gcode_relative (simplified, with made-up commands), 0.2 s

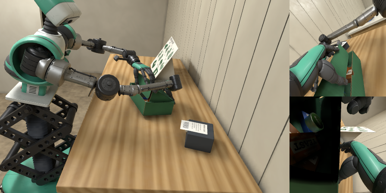R 693 -16 58, 29 32 -90, -17 94 29, 96, tips 5 -12 122, 22 106 124, 4 107 125, -12 107 122, -28 105 102. L 534 -37 134, 17 -49 -85, -44 74 -51, 96, tips 15 5 124, 30 -107 124, 2 -105 125, -13 -104 122, -28 -102 104. Base. Camera 357 -1090 589, 16 88 -44, 99 -14 9

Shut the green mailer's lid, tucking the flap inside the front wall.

T2 G91 G1 X0.0 Y0.0 Z0.0 A0.0 B0.0 C0.0 S92.3
T2 M100 (index) -1.9 1.7 0.6
T2 M100 (middle) 1.2 0.3 0.0
